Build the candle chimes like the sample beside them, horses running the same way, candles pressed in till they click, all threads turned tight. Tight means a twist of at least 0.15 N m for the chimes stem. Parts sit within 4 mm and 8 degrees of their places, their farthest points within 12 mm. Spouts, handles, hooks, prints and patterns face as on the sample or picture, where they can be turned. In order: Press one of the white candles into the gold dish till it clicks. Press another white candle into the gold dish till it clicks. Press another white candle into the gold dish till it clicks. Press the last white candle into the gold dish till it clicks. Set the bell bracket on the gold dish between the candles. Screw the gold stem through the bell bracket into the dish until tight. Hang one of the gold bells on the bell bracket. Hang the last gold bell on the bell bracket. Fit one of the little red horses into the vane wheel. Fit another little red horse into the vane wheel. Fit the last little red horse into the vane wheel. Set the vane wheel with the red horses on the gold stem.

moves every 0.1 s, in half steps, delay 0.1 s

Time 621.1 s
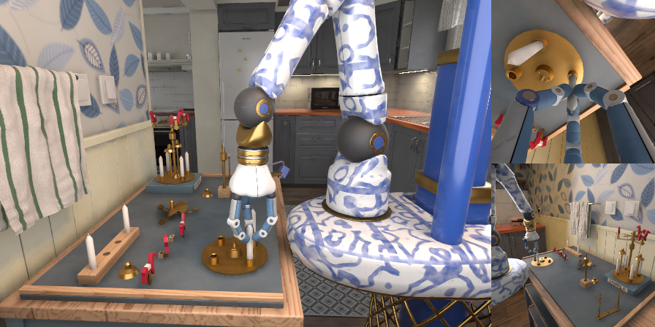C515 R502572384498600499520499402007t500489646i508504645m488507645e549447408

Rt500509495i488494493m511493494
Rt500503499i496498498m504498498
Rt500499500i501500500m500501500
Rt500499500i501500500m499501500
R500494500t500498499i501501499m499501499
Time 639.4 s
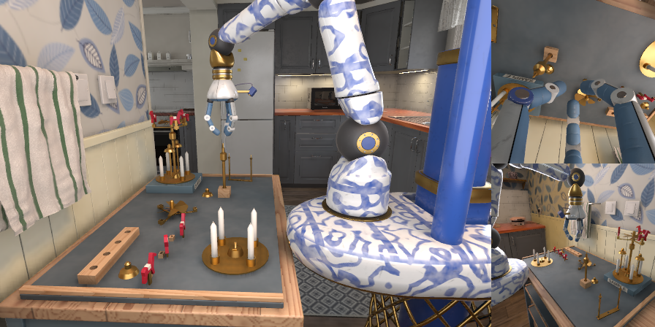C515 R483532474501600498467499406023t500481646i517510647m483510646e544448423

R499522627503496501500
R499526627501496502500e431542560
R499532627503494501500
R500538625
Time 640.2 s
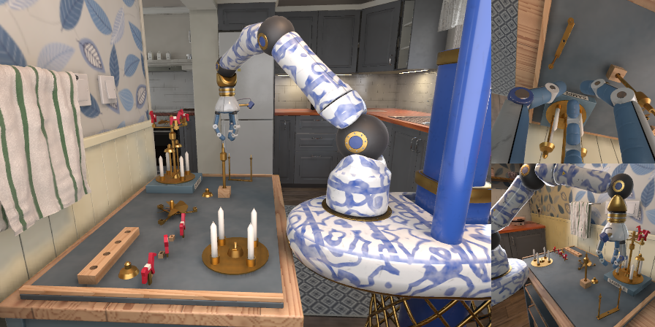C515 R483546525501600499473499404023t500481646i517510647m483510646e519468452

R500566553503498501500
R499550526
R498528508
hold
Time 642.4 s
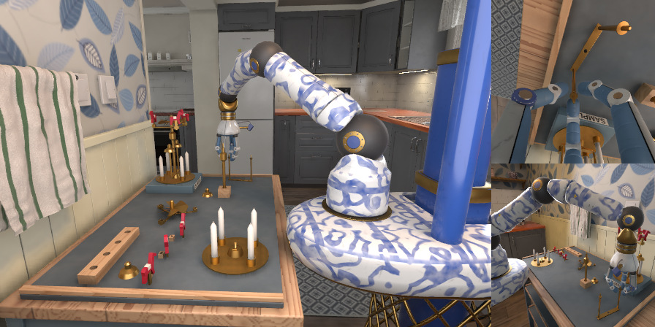C515 R482567534500600499476499403015t500485646i513508647m486508646e514482463

Rt500505500i495497500m504498500
Rt500505500i495497499m504497500
Rt500500499i499499499m504497500
Rt500504498i494496496m505497497
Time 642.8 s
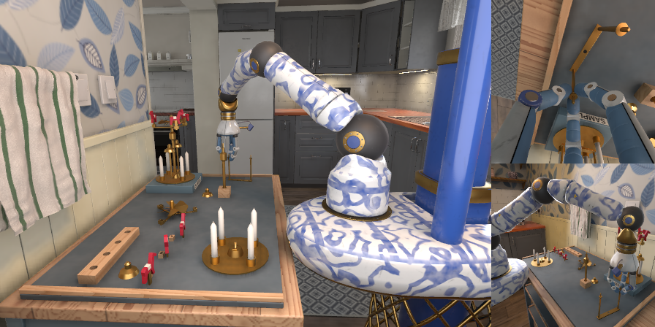C515 R482567534500600499476499403006t500490647i509505647m490506647e514482463

Rt500508495i488493493m510494493
R500496500t500512493i484491490m514492490
R500480500t500511494i486492491
R502458496i487493492m513494492
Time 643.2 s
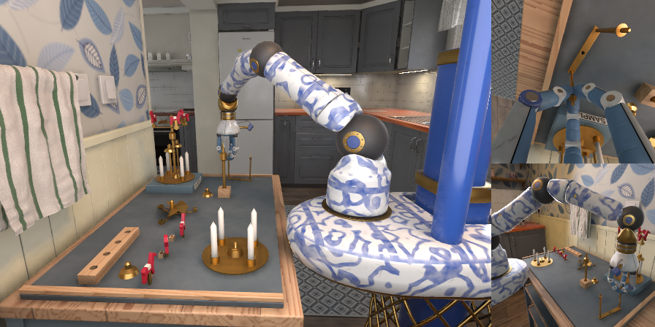C515 R482567534500600499476499403001t500492645i506503646m492504645e514481463

R509430479500498500500
R514412455
R518410427501498497500m512493492
R524418405500498496500
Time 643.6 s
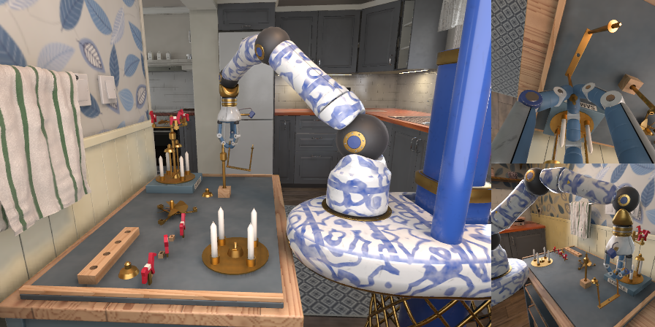C515 R484552528500600500476500403001t500492645i507503646m492505645e518474457

R526428388498496497500
R525438382496496498500
R520448378495496496500
R515454374497496495500
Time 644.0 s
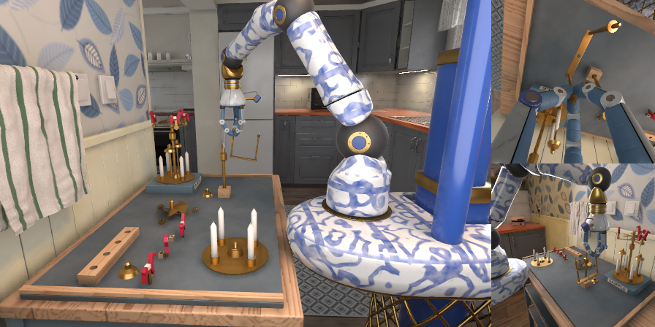C515 R489537504501600500479500402001t500492645i507503646m492505645e528457439

R512458373497496495500
R511462370
R508470369495496496500i486493491m511492493
R504474366
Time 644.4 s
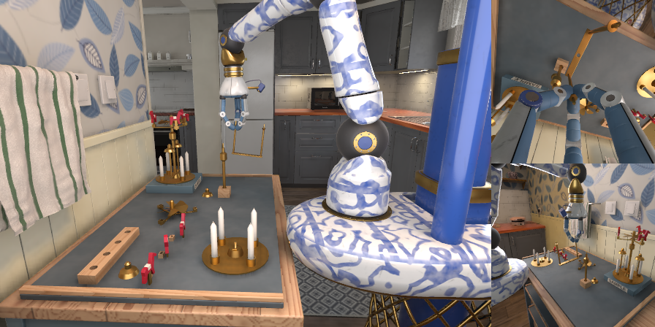C515 R492529478503600499481500402001t500492645i507503646m492505645e545448425

R500478367497496495500
R497484366497496495500
R492490366495496496500
R489496364496496498500
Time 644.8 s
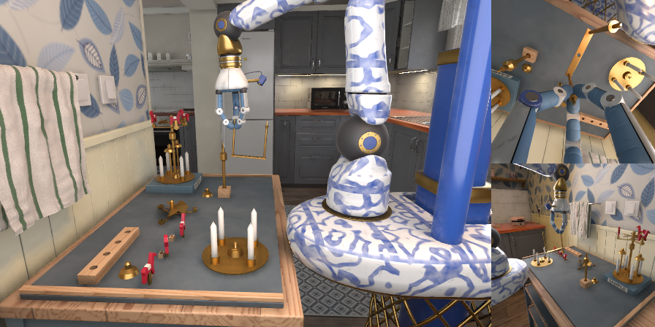C515 R492525450506600499484500401001t500492645i507503646m492505645e560445419

R484504364496496498500
R482514365495496496500
R478526370495496496500
R475540372496496498500
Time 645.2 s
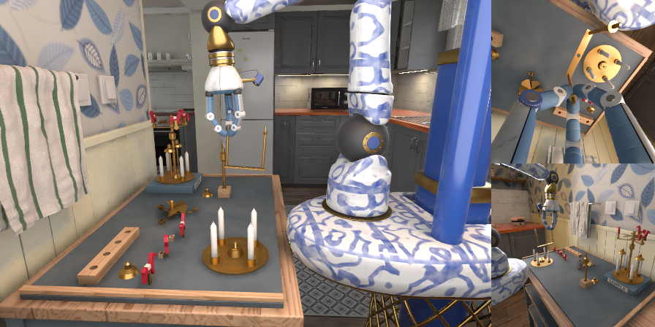C515 R489526422508600498487499401001t500492645i507503646m492505645e563445417

R472560382496496498500
R475578399
R479598427
R487604457497500499500
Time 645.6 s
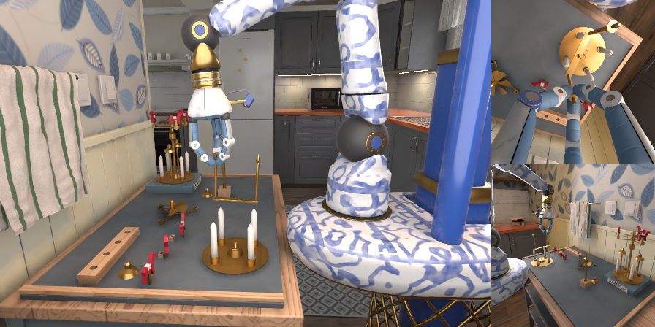C515 R483540399510599497489498401001t500492645i507503646m492505645e553446413

R495586482
R499560494
R499530498
R500510500
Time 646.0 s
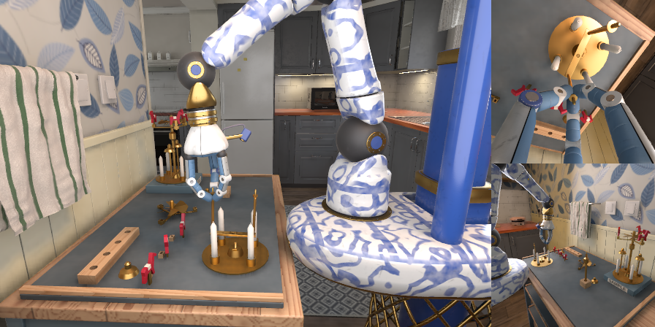C515 R482556396511599497489498401001t500492645i507503646m492505645e543448410

Rt500508496i488495493m509494494
Rt500506497i491496495m507495496
hold
R498502501496502498500
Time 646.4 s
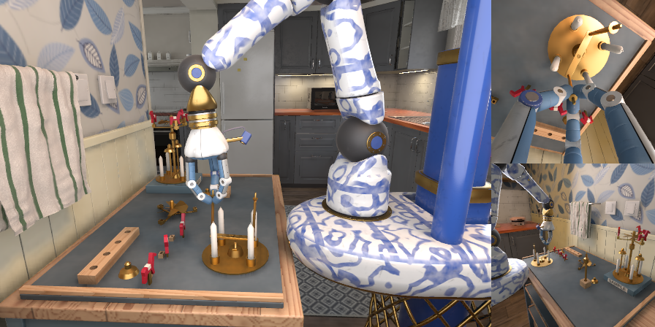C515 R482557396510599496489497401002t500491645i507504646m492505645e542448410

R498504501494504494500e489504493
R498504501494506494500
R500504500496506493500
R502510503
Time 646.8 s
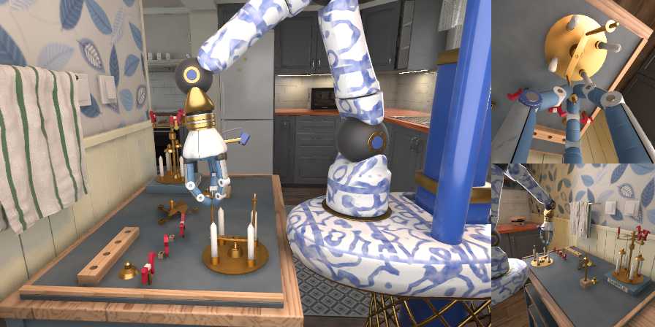C515 R482558395513599493486494401002t500491645i507504646m491505645e540449409

R501516502
R500512500
hold
hold
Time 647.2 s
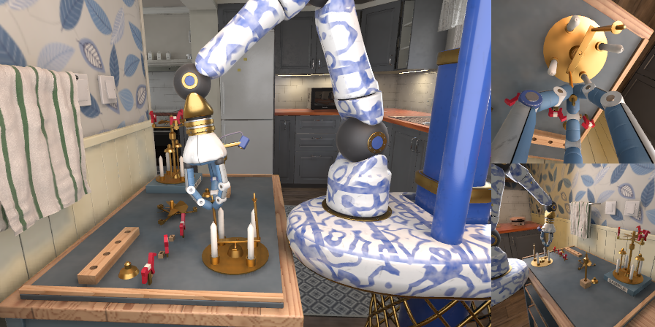C515 R482560396515599492485494401002t500491645i507504646m491505645e538450409

hold
R500494500
R500488500
R500486500
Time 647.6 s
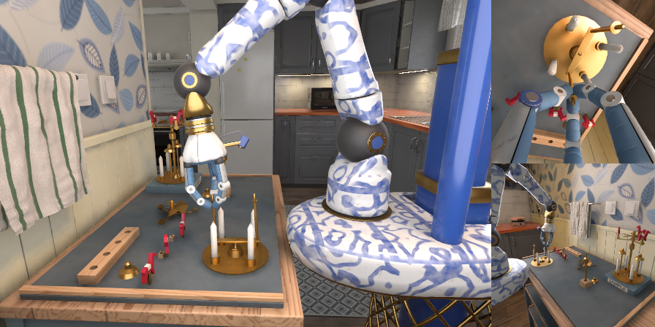C515 R482559396515599492485494401002t500491645i507504646m491505645e538450409

R500486500
hold
R500496500
Rt500508496i489494493m509494494
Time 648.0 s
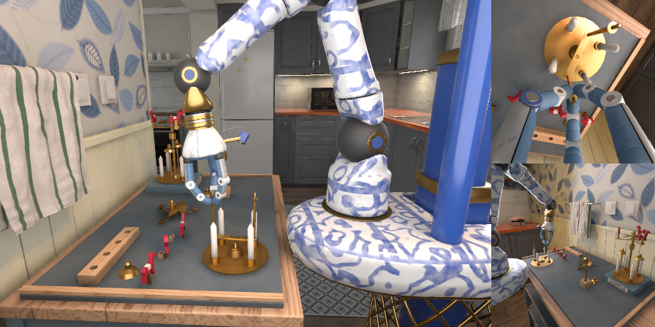C515 R482557396515599492485494401002t500491645i507504646m491505645e540449409

Ri488493492m511493493
Rt500510495i486492491m512493493
R501500502496500498500i486493491
R501502502495502496500
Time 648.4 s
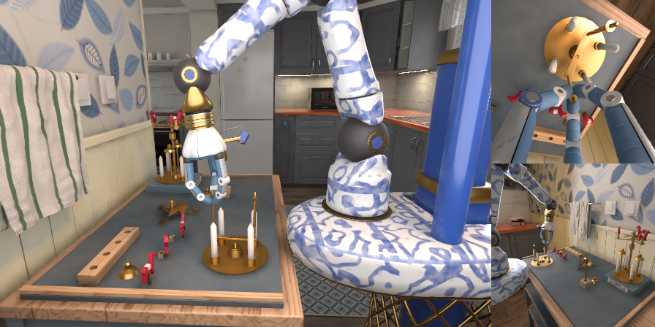C515 R482557396515599492485494401001t500492645i507503646m492505645e540449409

R501502502495502496500
R501504502
R501508502499500498500
R501514502499500498500
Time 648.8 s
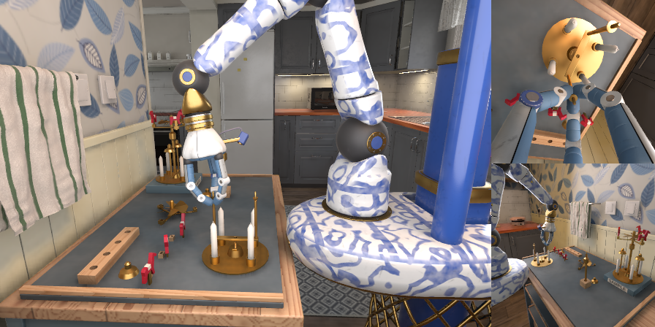C515 R482558396517598489484492402001t500492645i507503646m492505645e538449410

hold
R500504500
hold
hold
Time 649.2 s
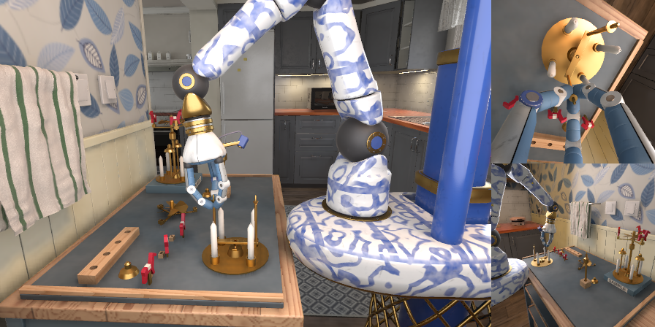C515 R482560396518598488484491402001t500492645i507503646m492505645e537450409

R502510499502502499500
R501520497503502501500
hold
R500504500
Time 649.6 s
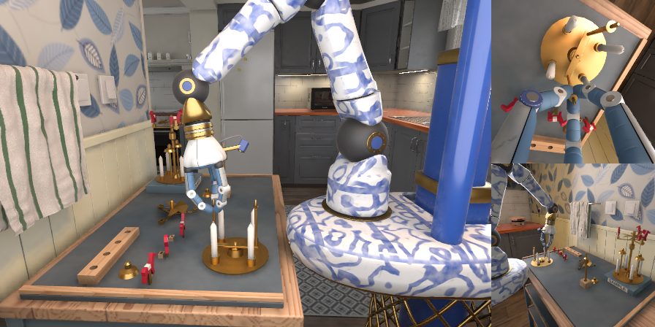C515 R482563396517598490483492402001t500492645i507503646m492505645e536450409

hold
R500500500
Rt500507496i490495494m509494495
Rt500502499i496498498m503498498
Rt500499500i501500500m499500500
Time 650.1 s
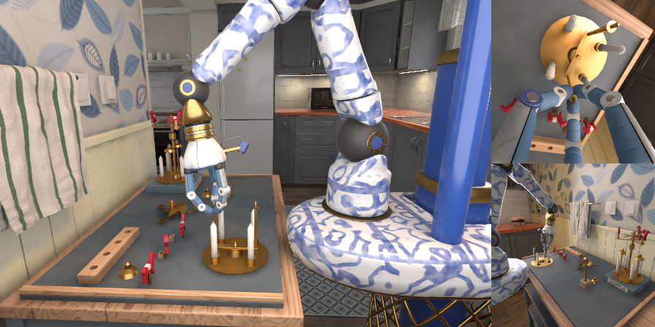C515 R482563396517598490483492402001t500492645i507503646m492505645e535451409

Rt500499500i501501500m499501500
Rt500498500i501501500m499501500
Rt500498500i502501500m498501500
Rt500494500i506504499m495503500
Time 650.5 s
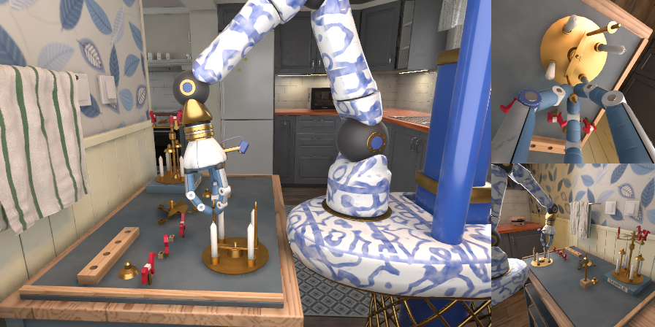C515 R482563396517598490483492402005t500490646i509505647m490506645e535451409

Rt500488501i511507500m489506501
R500498500t500484501i515509500m485508501
R500482500t500486501i514508501m487507501
R500462500t500491500i509505500
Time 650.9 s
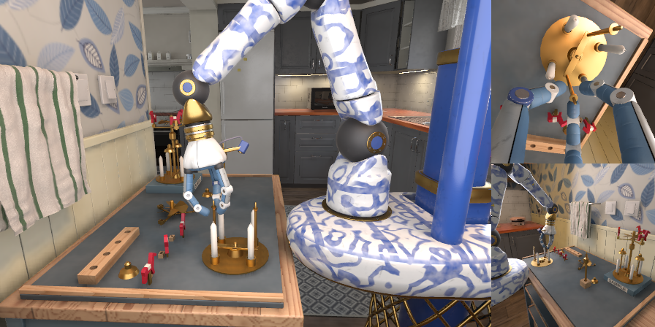C515 R482563396517598490483492402027t500478647i518510646m481511646e535451409

R502446503
R500438512m499501500
R498438540503500501500
R500446572504500502500
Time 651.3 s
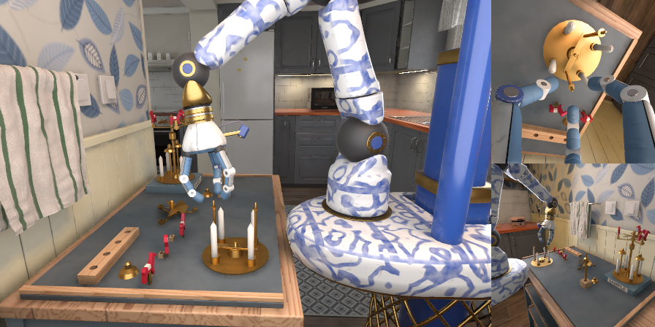C515 R482552397517598489483492402046t500469647i526515646m473515647e541448410

R498454598503500505500
R498462617503500505500
R497470624506500506500
R496476627506500506500
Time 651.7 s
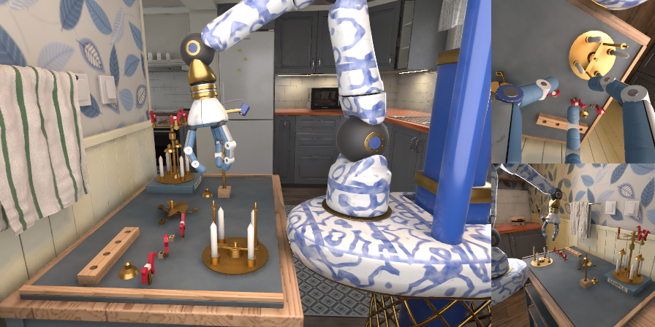C515 R482542416514599491483493402046t500469647i527515646m473516647e547447415

R496482627506500506500
R496484629506500506500
R497488628507500508500
R497490628507500508500
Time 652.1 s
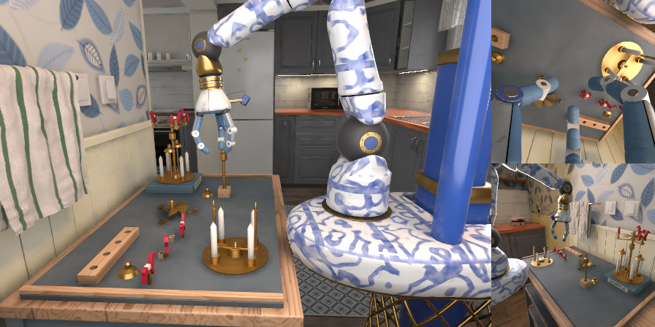C515 R481538442509599494483495401046t500469647i527515646m473516647e547447419

R496494629507500508500
R495498628506500506500
R496504622506500506500
R496510610506500506500
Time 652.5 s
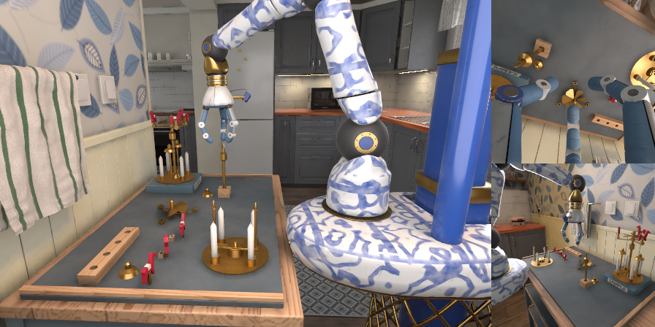C515 R480536469504600497484497401046t500469647i527515646m473516647e540449425

R497516583506500506500
R497518550
R499512522
hold
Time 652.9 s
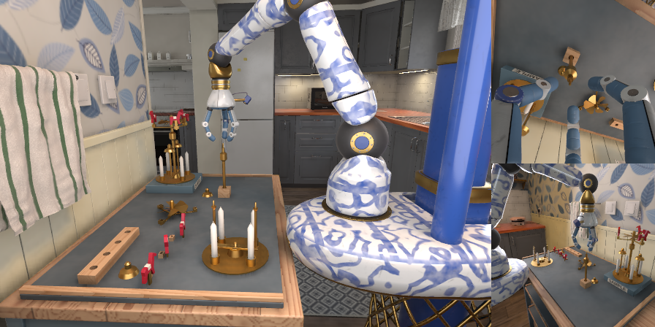C515 R480539487501600499484499401046t500469647i527515646m473516647e533453431

R500500500501500502500
hold
hold
R501516497t500503500i498499500m502498500
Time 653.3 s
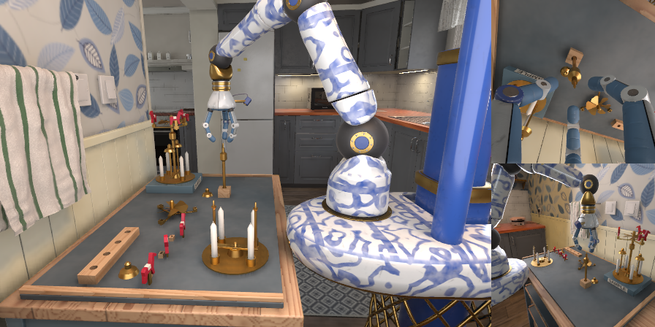C515 R480540488500600500484500401046t500469647i527515646m473516647e533453432

R502532496t500505500i496498500m504497500
R501546497t500505500e483508498
R502552499t500501500i499500500m501500500
R500550500t500504498i495497498m506497498
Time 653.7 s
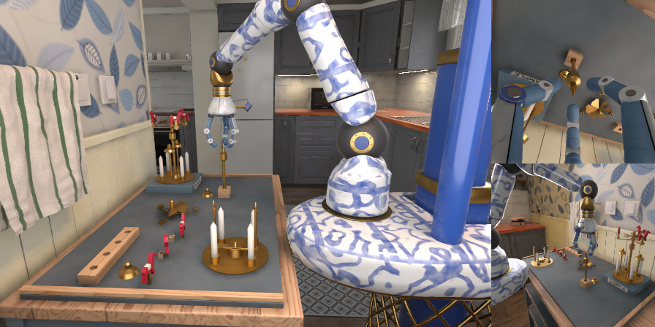C515 R480546488500600499484499401039t500474647i524514646m476513647e532454432

R500540500t500501500i499499500m502499500
R500522500t500503499i497498499m504498499
Rt500506498i492495497m508496497
Rt500499501i500500501m499501501
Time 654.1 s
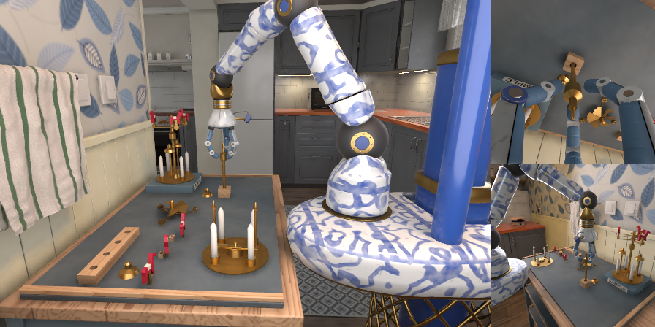C515 R480554488500600499484499401033t500476646i521513646m479512646e528455433

hold
R500500500t500499502i502501502m498501502
Rt500504501i497498501m503498501
Rt500505500m504497500
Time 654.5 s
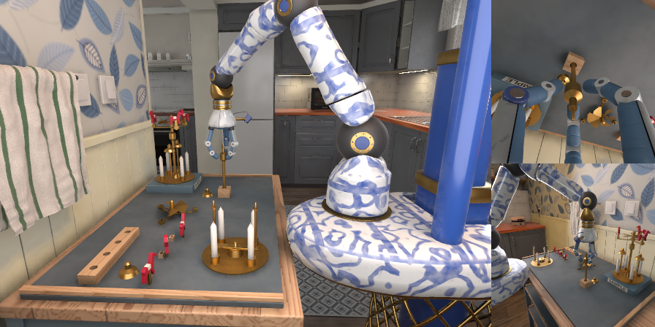C515 R480554488500600500484500401032t500476647i520512646m480512647e528455433

Rt500505500i496497500m504497500
Rt500505498i495497498m505497498
Rt500510496i488493494m512493494
Rt500514493i483490490m518490490
